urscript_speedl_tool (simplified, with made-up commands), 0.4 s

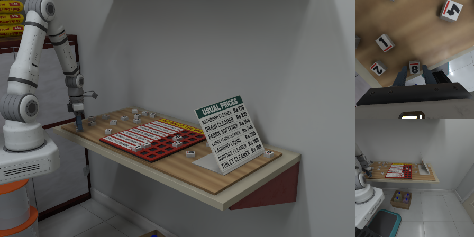R -488 600 1734, 0 100 0, 38 0 -93, 41. Base. Camera 1501, 0 31 95, 100 1 0

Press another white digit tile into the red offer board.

speedl(in_tool([0.000, 0.000, 0.018, 0.00, 0.00, 0.02]), a=5)
rq_move(214)
set_base([0.000, 0.000, 0.000])
